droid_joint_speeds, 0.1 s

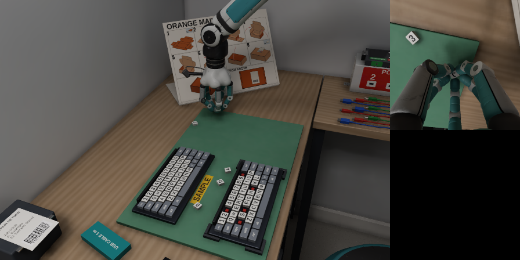R joints 0 74 61 0 45 126, 726 3 44, -1 0 -100, -59 -81 0, 17, tips 0 -16 146, 15 -4 146, 10 14 146, -9 13 147, -16 -5 146. Torso joints 865. Camera 269 909 625, 43 -71 -55, -87 -49 -4

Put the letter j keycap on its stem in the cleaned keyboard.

[-0.12, -0.27, 0.46, 0.00, -0.20, -0.48, 0.91, 0.000, 0.000, 0.000, 0.000, 0.000, 0.000, 0.000, 0.000, 0.000, 0.000, 0.000, 0.000, 0.000, 0.000, 0.000, 0.000]
